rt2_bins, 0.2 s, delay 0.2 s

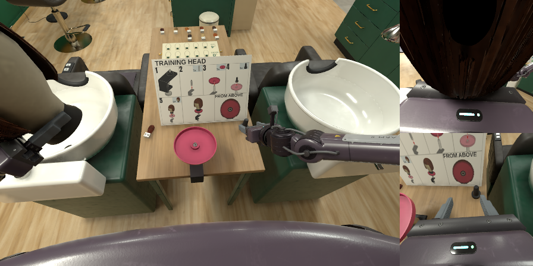R 535 -234 143, 74 16 -65, 16 -99 -6, 65. L 386 270 462, 76 -64 11, -65 -76 0, 58. Base. Head -4 57. Camera 124 -4 754, 54 -4 -84, -7 -100 0

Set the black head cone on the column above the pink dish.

0 143 124 111 126 127 124 104 128 128 128 128 128 128 142 128 128 128 128 128
